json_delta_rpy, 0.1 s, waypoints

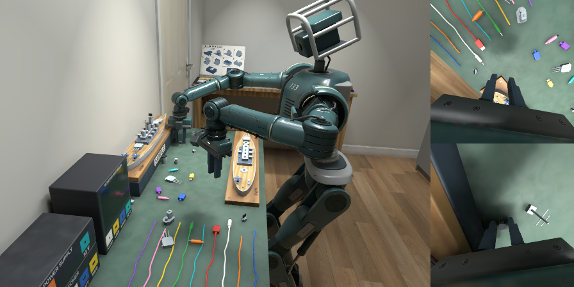R 602 -137 14, -1 -1 -100, -100 -5 1, 25. L 381 379 153, 1 0 -100, 64 -77 0, 25. Base. Camera 298 1252 655, 9 -90 -42, -99 -11 3

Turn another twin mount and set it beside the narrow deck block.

{"right": {"position": {"x": 0.1, "y": -0.2, "z": 0.4}, "grip": 0.09}, "left": {"position": {"x": -0.1, "y": 0.0, "z": -0.2}}, "base": {"forward": 0.1, "left": -0.8, "turn_left": 0.0}}
